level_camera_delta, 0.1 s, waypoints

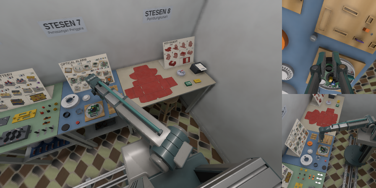R -345 746 502, 0 100 1, 70 0 -71, 13. Base. Camera 830, 0 81 59, 100 0 0

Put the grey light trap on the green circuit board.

R450510430499535500493 B500499500
